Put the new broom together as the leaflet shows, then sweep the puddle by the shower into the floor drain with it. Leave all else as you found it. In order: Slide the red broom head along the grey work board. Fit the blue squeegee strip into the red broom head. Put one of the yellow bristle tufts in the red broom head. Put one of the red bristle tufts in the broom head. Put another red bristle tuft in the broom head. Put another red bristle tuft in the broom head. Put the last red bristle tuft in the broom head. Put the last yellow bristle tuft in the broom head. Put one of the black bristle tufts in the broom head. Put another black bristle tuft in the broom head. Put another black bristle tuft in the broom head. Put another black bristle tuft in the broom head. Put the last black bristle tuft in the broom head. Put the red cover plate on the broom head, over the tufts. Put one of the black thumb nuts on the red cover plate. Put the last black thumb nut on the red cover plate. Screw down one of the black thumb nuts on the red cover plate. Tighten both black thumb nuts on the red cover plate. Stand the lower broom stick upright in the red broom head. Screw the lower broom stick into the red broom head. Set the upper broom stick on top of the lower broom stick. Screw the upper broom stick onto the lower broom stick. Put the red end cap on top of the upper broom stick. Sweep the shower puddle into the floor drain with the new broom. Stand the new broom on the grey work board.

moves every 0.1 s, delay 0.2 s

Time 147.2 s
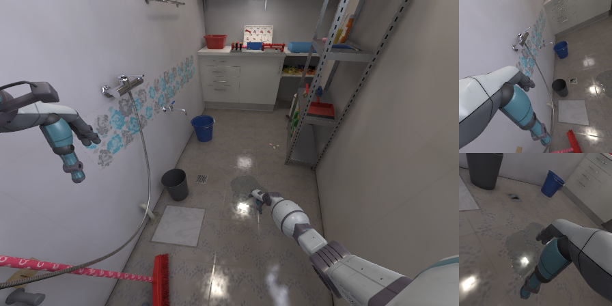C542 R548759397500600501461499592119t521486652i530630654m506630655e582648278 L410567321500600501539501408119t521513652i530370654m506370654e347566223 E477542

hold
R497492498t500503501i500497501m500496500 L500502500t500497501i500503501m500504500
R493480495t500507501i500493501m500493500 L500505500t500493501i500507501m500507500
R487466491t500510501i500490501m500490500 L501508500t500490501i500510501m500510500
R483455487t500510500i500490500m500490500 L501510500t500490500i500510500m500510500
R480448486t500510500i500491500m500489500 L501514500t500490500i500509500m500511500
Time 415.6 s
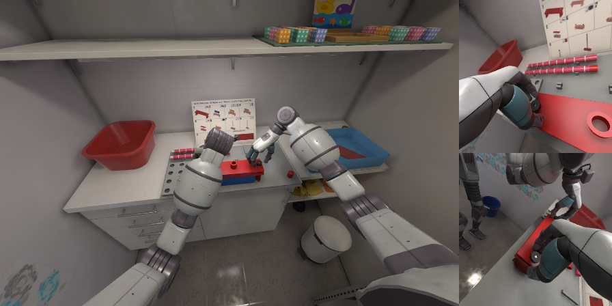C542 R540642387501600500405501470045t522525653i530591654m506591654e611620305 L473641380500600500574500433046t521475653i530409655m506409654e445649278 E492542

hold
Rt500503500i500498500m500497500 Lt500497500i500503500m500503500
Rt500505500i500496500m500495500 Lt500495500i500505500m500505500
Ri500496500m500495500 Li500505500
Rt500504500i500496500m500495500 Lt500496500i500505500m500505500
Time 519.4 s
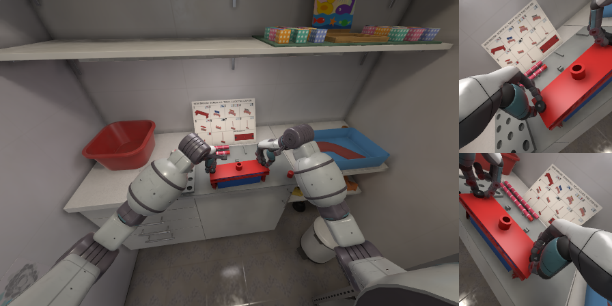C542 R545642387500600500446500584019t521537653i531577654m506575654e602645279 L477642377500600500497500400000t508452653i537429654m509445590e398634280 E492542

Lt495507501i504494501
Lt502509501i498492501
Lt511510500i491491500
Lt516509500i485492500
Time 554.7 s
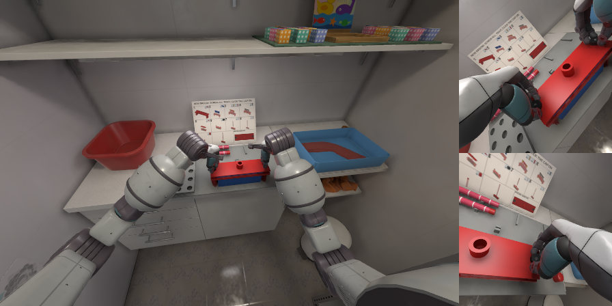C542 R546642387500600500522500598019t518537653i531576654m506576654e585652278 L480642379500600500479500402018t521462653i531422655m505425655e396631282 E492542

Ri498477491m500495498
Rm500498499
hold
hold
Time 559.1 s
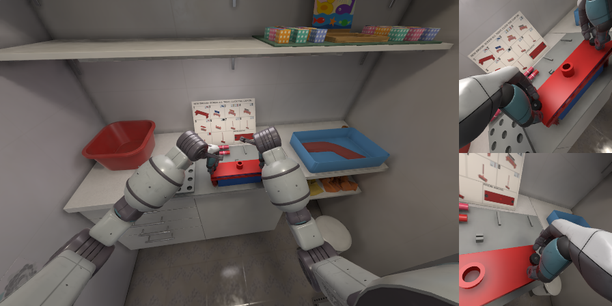C542 R546642387500600500554500584044t522526653i529591654m506591654e574653280 L480642379501600500479500402032t521468653i530416655m506416655e395631281 E492542

R495490499500486499500 L490474509499497501500
R493498499499481500500 L484481518499494501500
R492499500500480500500 L477493525500492500500
R493500500500480501500 L473502529500491500500
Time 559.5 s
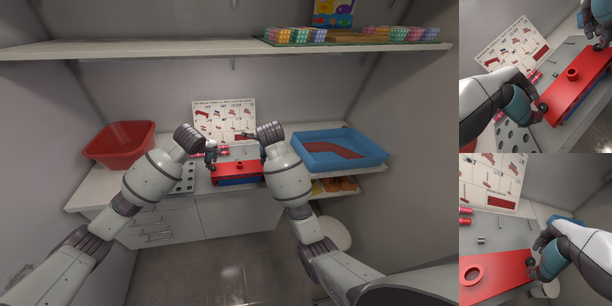C542 R546635387501600500548500588044t522526653i529591654m506591654e576651284 L478634380500600500480500402031t521468653i530416655m506416655e395628285 E492542

R492501499500481501500 L471505530500491500500
R492500499500481501500 L472504530501491500500
R492501499500480501500 L472505530501491501500
R492501499500480501500 L473506529501491501500
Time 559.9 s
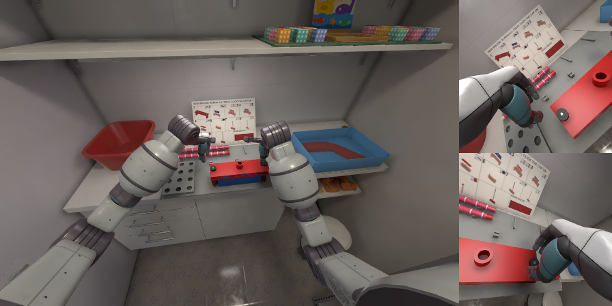C542 R542635387501600500518500598044t522526653i529590654m506591654e582651282 L467633392501600499493499400031t521468653i530416655m506416655e395625288 E492542

R493501500500481501500 L473506530501492501500
R493501500500481501500 L474510530500493500500e499493507
R492501500500481501500 L474512529500493500500
R492501499500481501500 L476516529501494500500
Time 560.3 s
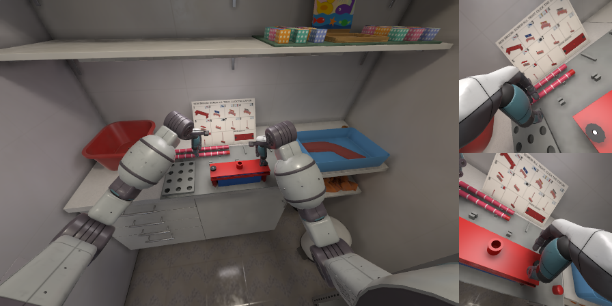C542 R539635387501600500494500600044t522526653i529590654m506591654e586650282 L457635403500600499504499400031t521468653i530416655m506416655e395623290 E492542

R492500499500480501500 L479520528501495501500
R493500499500480501500 L482523526
R493502500500481501500 L485523523
R495510500499486500500 L489521518
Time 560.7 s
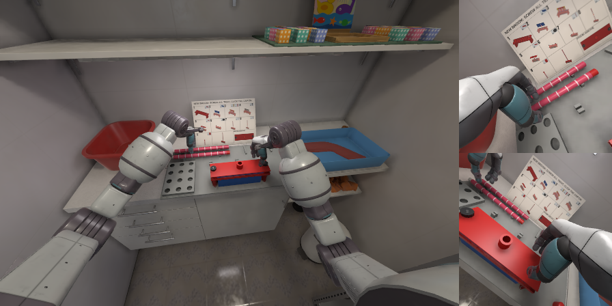C542 R535636386501600501464500593044t522526653i529590654m506591654e592647283 L446642416500600499513499401031t521468653i530416655m506416655e397621294 E492542

R496517500499491500500 L493516513501499500500
R498515499500496501500 L496509507
L499503502501500500500
hold
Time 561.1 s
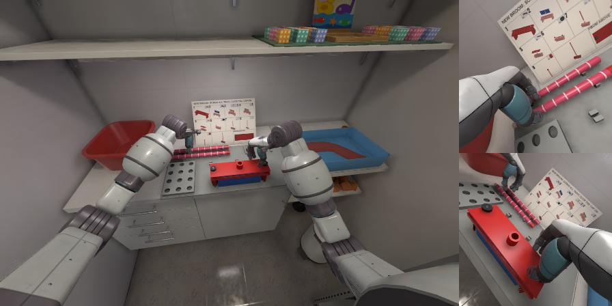C542 R533639386501600500449501586044t522526653i529590654m506591654e594646283 L442649422500600499514499401031t521468653i530416655m506416655e399621295 E492542

R500499500500500500500
hold
hold
L501509502
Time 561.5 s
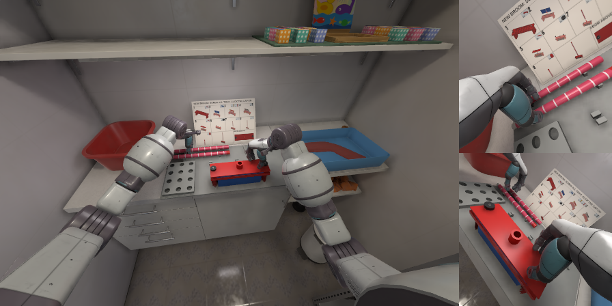C542 R533641386500600501448500585044t522526653i529590654m506591654e594647282 L442649423500600500514500401031t521468653i530416655m506416655e399621295 E492542

R500501500 L503517504
R500502500 L504526504
R500502500 L503526504501500500500
R500501500 L501524502
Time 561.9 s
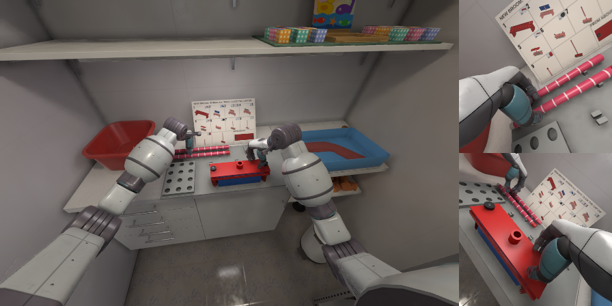C542 R533641386500600500448500585044t522526653i529590654m506591654e594647282 L442653424500600499514499401031t521468653i530416655m506416655e400622295 E492542

R500502500 L500519501
L500510500
hold
L500506500m500497501
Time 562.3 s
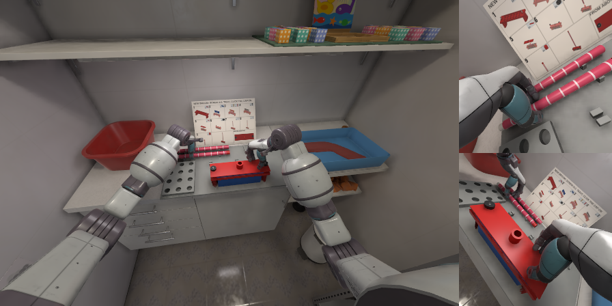C542 R533642386500600500448500585044t522526653i529590654m506591654e594647281 L443662425500600500514500401030t521468653i530416655m506418654e402624294 E492542

hold
Lm500495501
hold
Lm500494502
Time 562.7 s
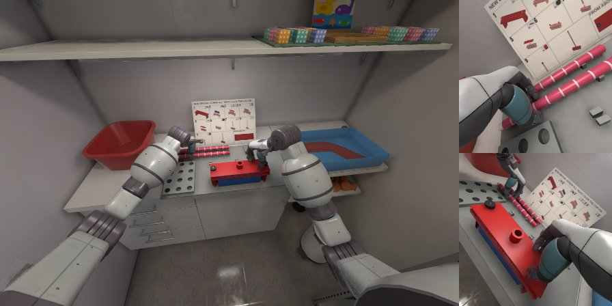C542 R533642386500600500448500585044t522526653i529590654m506591654e594647281 L443662425499600502514502401030t521468653i530416655m506419654e402625294 E492542

R499499503 Lm500494502
Lm500494502
Lm500494502
Lm500494502
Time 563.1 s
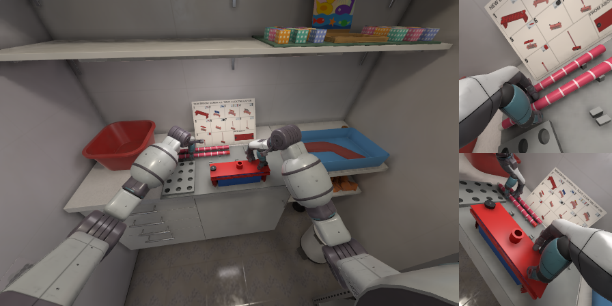C542 R533642387500600500448500585044t522526653i529590654m506591654e594647282 L443662425499600502514502401030t521468653i530416655m506418654e402625294 E492542

hold
Lm500494502
Lt500497500i500503500m500502500
L500504501t500495500i500505500m500504500
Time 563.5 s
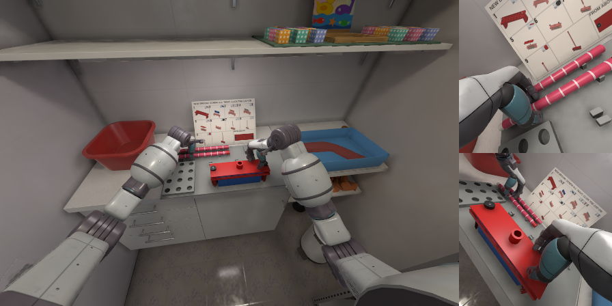C542 R533642387500600500448500585044t522526653i529590654m506591654e594647282 L443662425499600502514502401031t521468653i530416655m506417654e402625293 E492542

Li500505500m500505500
Lt500496500i500505500m500504501
Lt500501500i500505500m500498501
Li500505500m500497500
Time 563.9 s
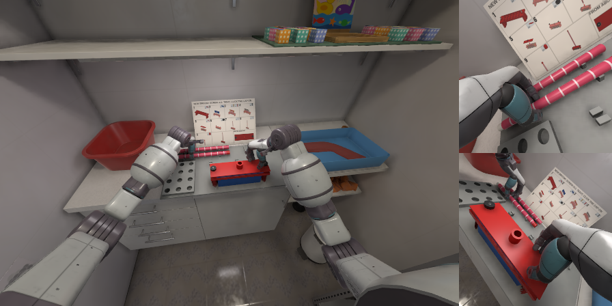C542 R533642386500600500448500585044t522526653i529590654m506591654e594647281 L443663425500600501514501401022t521464653i530421655m506422654e402625293 E492542

L500494500t501494499i500503499m500502499e497494503
L500481500t502482495i500509496m500506498
L502464498500500497500t503474492i500517494m500510497
L506453493501500493500t503473491i499517494
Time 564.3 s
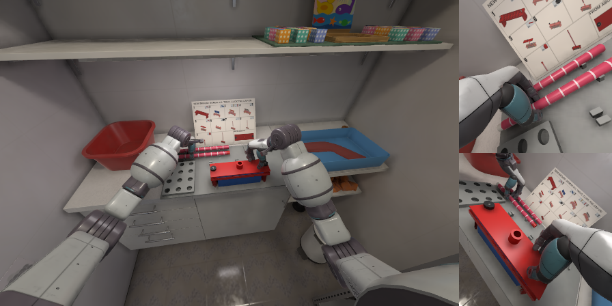C542 R533642386500600500448500585044t522526653i529590654m506591654e594647281 L443661425500600500514500401020t521463653i530423655m506422654e401623294 E492542

L511453488501500488500t502474491i499517494m501509497
L515458484502500483500
R500502500 L517465482502500480500t502474491
R500504500 L517468481502500479500m500509496
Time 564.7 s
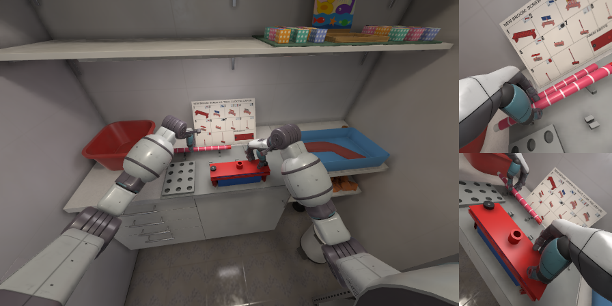C542 R533642387500600501448500585044t522526653i529590654m506591654e594647282 L447643422511599502514501401017t522461653i529424654m506424654e398623293 E492542

R500504500 L518468482502500479500
R500504500 L519469481502500479500e498512486
R500505499 L520470481502500480500
R500507499 L521472482502500480500
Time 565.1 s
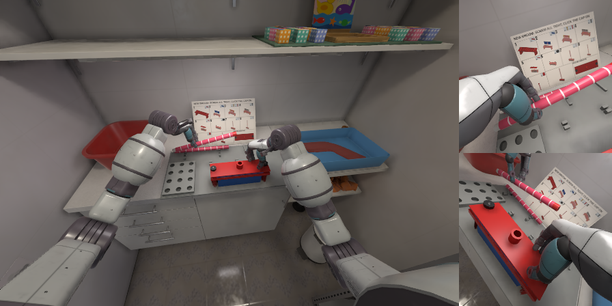C542 R533642387500600501448499585044t522526653i529590654m506591654e594647281 L455630415538592506514500401017t522461653i529424654m506424654e397628287 E492542

R500508500 L523475482502500479500
R500510500t499499501i501500501 L525477482503500479500
L527478482503501479500
Ri501501501 L529480483503501480500
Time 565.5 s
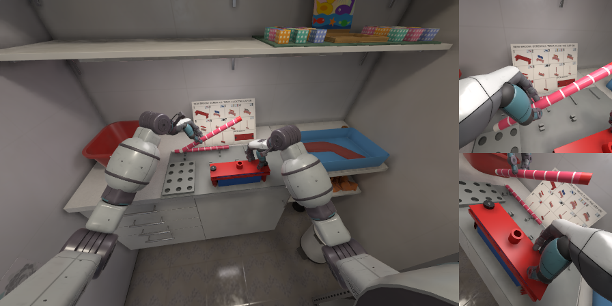C542 R533642387500600501448499585044t522526653i529590654m506591654e594648281 L463619408559580509514500401017t522461653i529424654m506424654e399632283 E492542

L531483483502500480500
R500511500t499498500 L534485483502500480500
L536487483503500479500
L537488483503500479500e530524478
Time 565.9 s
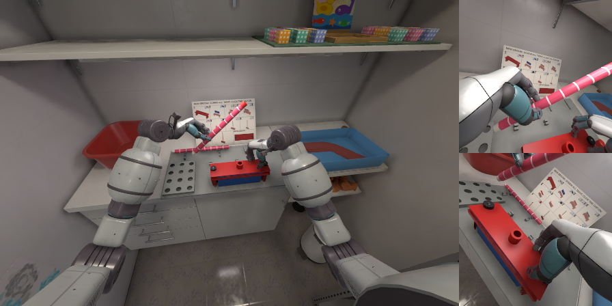C542 R533642387500600501448499585044t522526653i530590655m506591654e594648282 L477609400581557511514500401017t522461653i529424654m506424654e409644274 E492542

Ri501502500 L538490483503500479500e519518477
L539491483503500480500e514515478
L539491483503500480500e509512479
Rt498498501 L539493483502500480500e505511481
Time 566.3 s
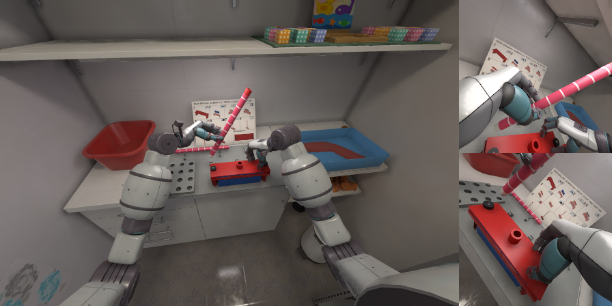C542 R533642387499600501448499585044t522526653i530590655m506591654e594648281 L491604393593535513514500401017t522461653i529424654m506424654e417650268 E492542

Ri501502501 L535492485502500482500e505509484
L528495488502500485500e507507487
L518496493502500490500e504504492
Rt498497500 L508499497
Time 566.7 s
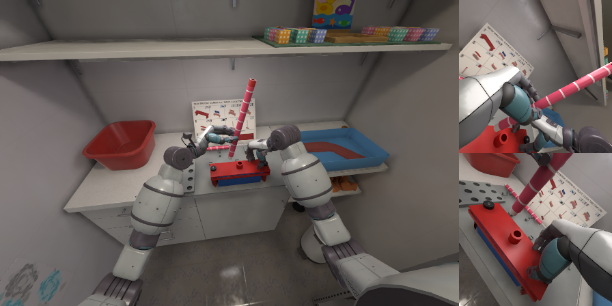C542 R533642387500600501448500585044t522526653i530590654m506591654e594647282 L508599385599507514514500401017t522461653i529424654m506424654e421655259 E492542

hold
L500500502
Rt498497500
hold
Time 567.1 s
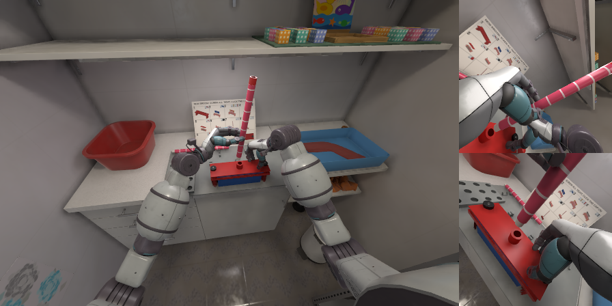C542 R533642387500600501448499585044t522526653i530590655m506591654e594648282 L511598383599500514514500401017t522461653i529424654m506424654e421656258 E492542

hold
Ri500503500 L500501502t501474491m501510496
L501501503
Rt498497501i500503501
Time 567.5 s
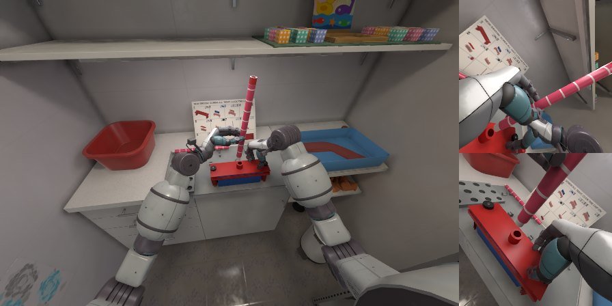C542 R533642387500600501448499585044t522526653i530590655m506591654e594648281 L511598384599500514514500401017t522461653i529424654m506424654e421656258 E492542

hold
hold
hold
Rt498496500 L499505501500500498500
L498510501500500496500
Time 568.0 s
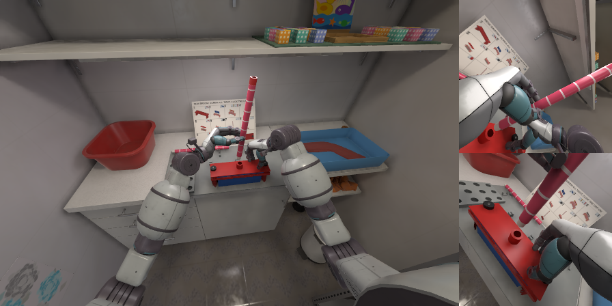C542 R533642387500600501448499585044t521526653i530590655m506591654e594648282 L511598384599500514514501401017t521461653i529425654m506424654e421656258 E492542

Ri500504500 L498513501500500495500
L499511501500500495500
L499511501500500495500
L499511501500500496500
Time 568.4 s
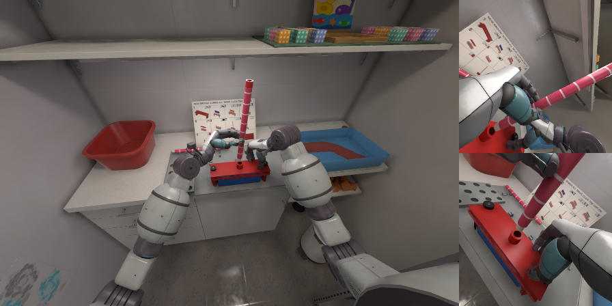C542 R533642387500600501448499585044t521526653i530590654m506591654e594648281 L510601384599495514514500401017t521461653i529425654m506424654e420656256 E492542

L499507502
Rt498495501i500504501 L499503502500500499500
hold
hold
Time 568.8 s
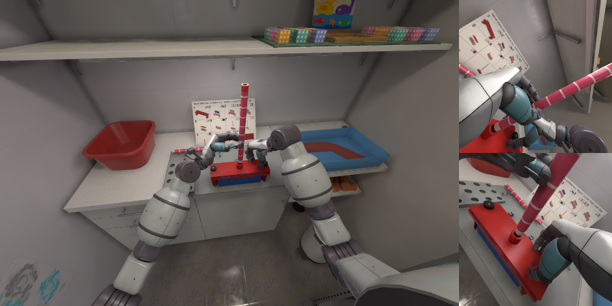C542 R533642387500600501448499585044t521526653i530590654m506591654e594648282 L510604384599491514514500401017t521461653i529425654m506424654e420657253 E492542

hold
Ri501504501 L500503501
L500505501
Rt499495500 L500507501
L500508502
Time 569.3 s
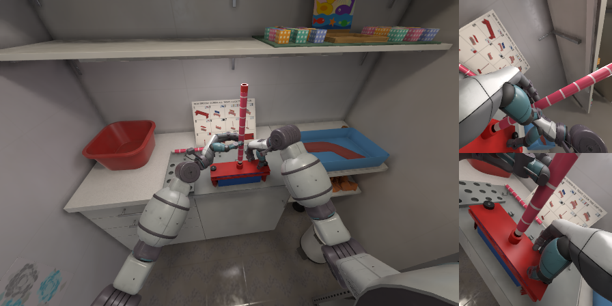C542 R533642387500600501448499585044t521526653i530590654m506591654e594647282 L510605384599490514514500401017t521461653i529425654m506424654e419657253 E492542

L500509502i500515495
Ri500505501 L501509502
L501506501
hold
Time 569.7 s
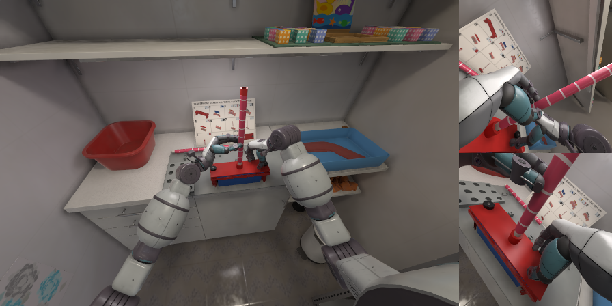C542 R533642387500600501448499585045t521525653i530590655m506591654e594648281 L509607384599490514514500401017t521461653i530425654m506424654e418657252 E492542

Rt499496501
L500503502
hold
R501512500 Lt500486496i500508498m500506498
R501513500 Lt499500500i499500500m500501500
R501514500 L500506501499499501500t500501500i500499500m500499500
R501515500 L501511501499496502500
R501516500 L503518500499492503500t500500499i500499500m500499500
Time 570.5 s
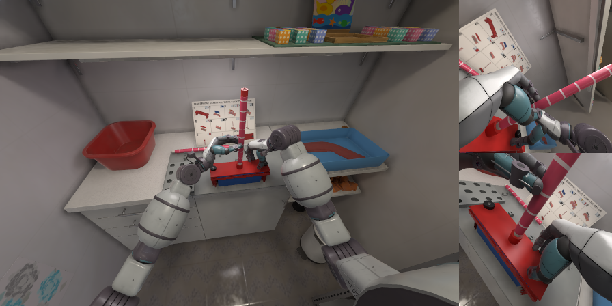C542 R533642387500600501448499585045t521525653i530590655m506591654e594648282 L510608384599490514514500401018t521462653i530424655m506423654e418657252 E492542

L504524499499488503500t500501500m500499500e529514473
L505528498499486504500t500505500i500495500m500495500e539516467
L504529499499485504500t500506500i500493499m500494499e551516464
L504526499499486504500t500503500e556513466
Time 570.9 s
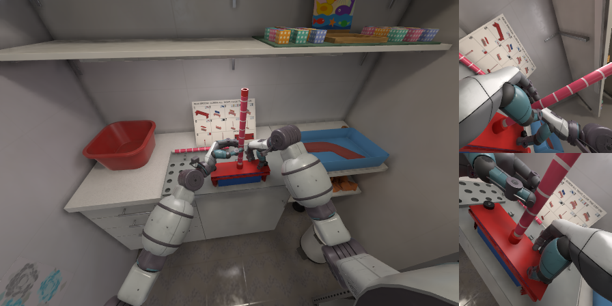C542 R533642388500600501448499585045t521525653i530590655m506591654e594648282 L510615384597494523523499403022t522464653i530422655m506421655e425661246 E492542

L503520500499489503500i500498500m500498500
L502512501499493502500m500500501
hold
hold
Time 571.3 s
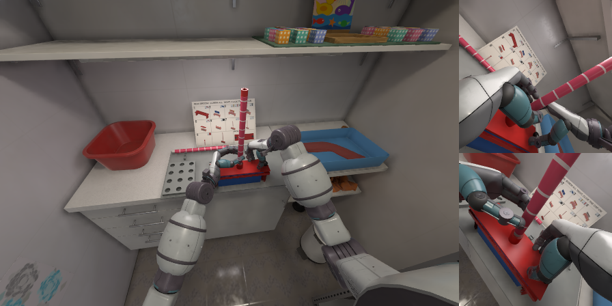C542 R533642388499600501448499585045t521526653i530591655m506591654e594648282 L511625383591499542542500409032t521468653i530416654m506416654e446666232 E492542

hold
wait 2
L500502503
hold
Rt500495501
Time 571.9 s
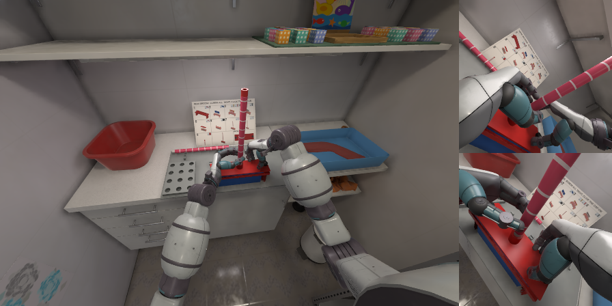C542 R533642388500600501448499585045t521526653i530591655m506591654e594648282 L511626383590500543543500410032t521468653i530416654m506416655e447666231 E492542

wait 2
L498501491
L495501482
L497502489
L504501504
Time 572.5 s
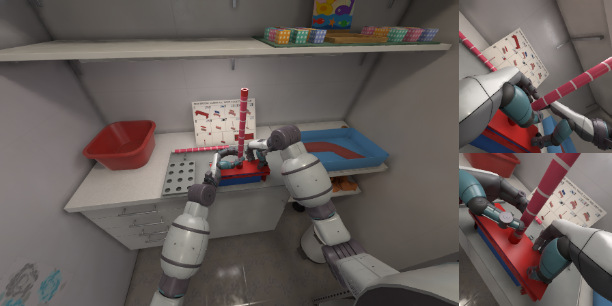C542 R533642388500600501448499585045t521525653i530590655m506591654e594647282 L510626382590500543543500410032t521468653i530416654m506416655e447666230 E492542

Rt500495500 L512500512i500503500m499503499
L517501511i500502500m499503499
L519501505
Ri501506501 L517501502
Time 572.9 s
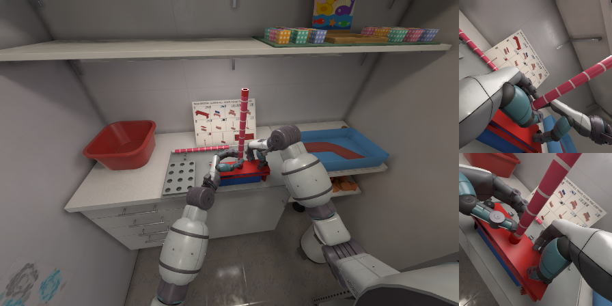C542 R533642388500600501448499585045t521525653i530590655m506591654e594647282 L510626380590500544544500410033t521468653i530415655m506415655e448666228 E492542

Rt500497501 L505501515i500504499m501505499
Ri500507501 L492501530i500505499
L486500524
Rt499495501 L489502505i500499500m500499500
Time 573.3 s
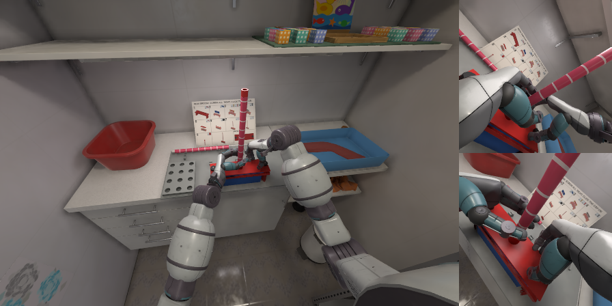C542 R533642388499600501448499585045t522526653i530591655m506591654e593648282 L514626385590500543543500410031t521468653i530417654m506417654e450666235 E492542

Ri500504501 L488502493t500493499
L485501493t500491499m500498500
Rt499495501 L483502500t500490499
L485502503t500490499
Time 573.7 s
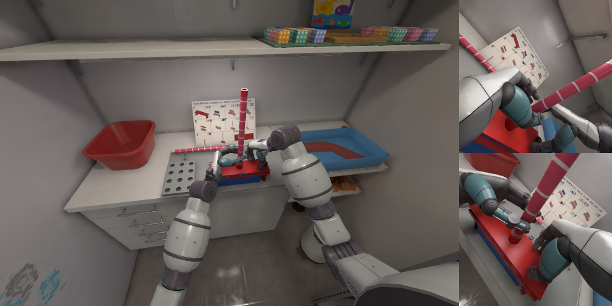C542 R533642388499600501448499585045t522526653i530591655m506591654e594648282 L511626387590500543543500410036t521474654i530417654m506417654e447665235 E492542

Rt499494501 L497501489t500489498
Ri500504500 L510501474t501487498
L515502481t501493499
R501516499 L512501500t500502500
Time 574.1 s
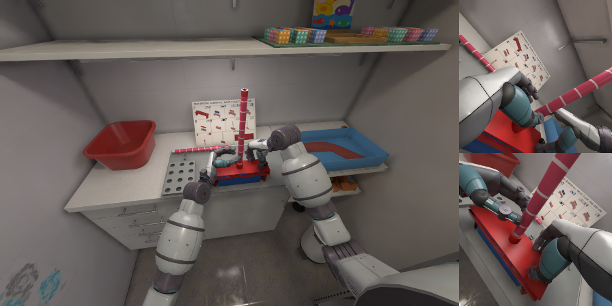C542 R533642388500600501448499585045t521525653i530590655m506591654e594648282 L506626384590500543543500410032t521469653i530416654m506416654e443666232 E492542

L512501512t500505501m500502500
L516501511t500505501
Ri500504501 L519501505
L518501502i500502500
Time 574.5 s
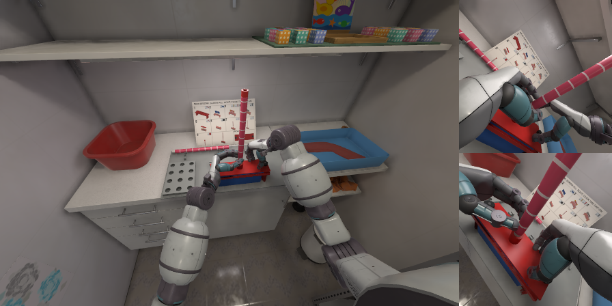C542 R533642388500600500448500585045t521525653i530591654m506591654e594647282 L510626380590500544544500410029t521465653i530415654m506415654e449666228 E492542

Rt500496500 L506501515m500504500
L491501530i500505500
Ri500504501 L485501524i500502500
Ri500503501 L488503505m500500499
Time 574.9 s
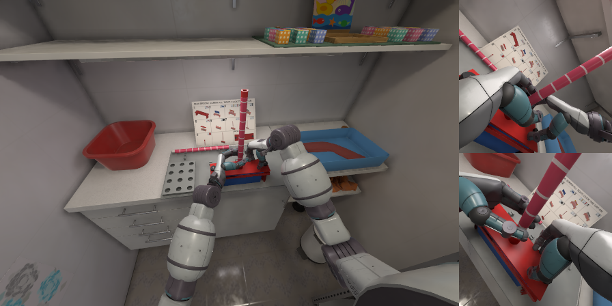C542 R533642388500600501448499585045t521526653i530592654m506591654e593648282 L515626385590500543543500410031t521467653i530416655m506416655e450666235 E492542

Rt500500501i500501500 L489503493t500493499i500499500m500499500
Rt501506500i500498500m500498500 L485502493t499491499m500499500
Rt501508499i500495499m500497499 L483502500t499491498
L485502504t500490498
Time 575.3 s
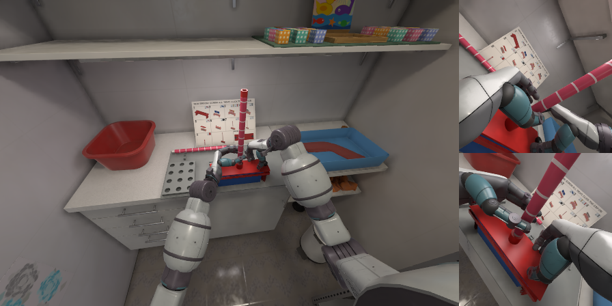C542 R533643388499600501448499585045t521526653i530591654m506591654e594648282 L511626387590500543543500410037t522474654i530417655m506417654e448666235 E492542

Rt501506500m500499500 L499501501t500489498
Rt501504500i500498500m500501501 L514502495t501487498
Rt501503500 L517502495t501488498
Rt501502500 Lt501492499
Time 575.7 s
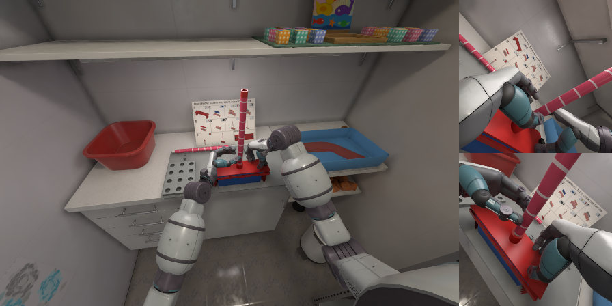C542 R533643387500600500448500585041t521527653i530589654m506588654e594647282 L508626385590500543543500410033t520470653i530416655m506416655e445666233 E492542

Ri500500501m500501500 Lt501495499
Rt500501500i500500501 Lt501497500
hold
Rt501501500i500502500m500501500 L500503496t501498500
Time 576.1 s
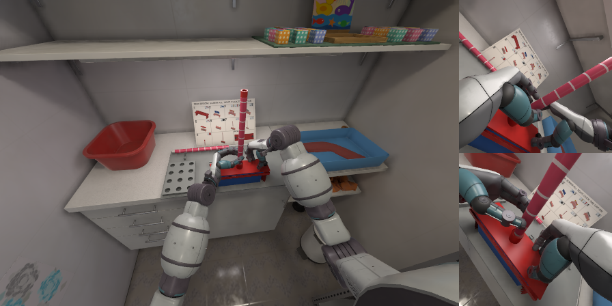C542 R533643387500600501448500585042t521527653i530588654m506589654e594647282 L510626384590500543543500410027t521464652i530416655m506416655e447666232 E492542

Rt501501500 L497503485t501499500
L496503484t501501500
L500502497t500504500
Rt501503500i500500501 L508502509t500504500
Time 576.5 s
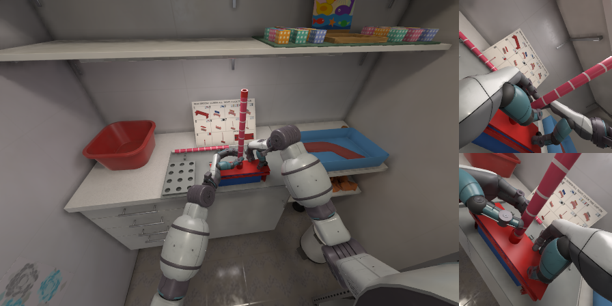C542 R533643387500600500448500585043t521526653i530588654m506589654e594647282 L509626379590500543543500410028t522463653i530414655m506414655e447666227 E492542

Rt501504500 L514501512i500503499m500503499
Rm500499500 L518502508
Rt501504500 L519502501
Rt501503500m500500501 L512501507m500503499
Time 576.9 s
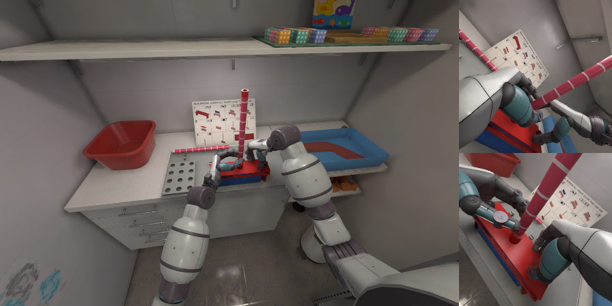C542 R533643387500600501448499585043t521525653i530587654m506590654e594647282 L512626381590500543543500410032t522467653i530415655m506415655e450666229 E492542

Ri500502500m500501500 L498501525i499505499m500505499e491497524
Rt500502500m500501500 L488501529e483497527
Ri500501500 L487502514i500500501m499500500e485499511
L489503497i500499500m500499500
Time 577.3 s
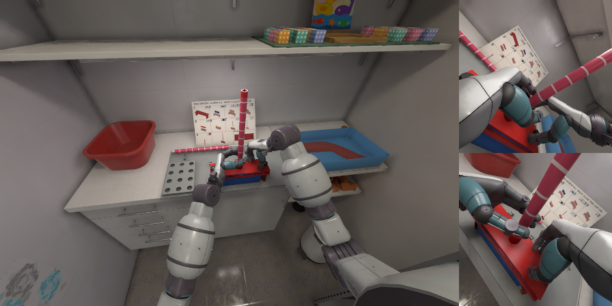C542 R533643388500600501448499585042t521527653i530589654m506590654e593648282 L514626385590500543543500410030t522467653i530417654m506417654e451666233 E492542

Rt500502500i500500501 L487501493t499492499
Rt500503500 L484502497t499491499i500499500
Ri500499500m500499500 L483502503t499490499m500499500
L490502496500500500500t500488498
